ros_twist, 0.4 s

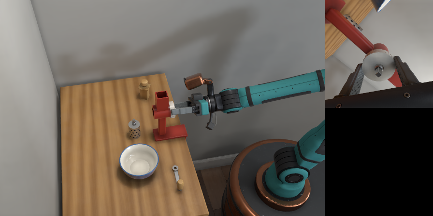R 551 -246 140, 95 -30 0, 26 82 52, 59. Base. Camera 1031 527 1122, -33 -59 -73, -87 49 0

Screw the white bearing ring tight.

twist: {linear: {x: 0.001, y: -0.001, z: 0.000}, angular: {x: 1.95, y: -0.62, z: -0.01}}
gripper: {position: 0.051}
cmd_vel: {linear: {x: 0.000, y: 0.000}, angular: {z: 0.000}}
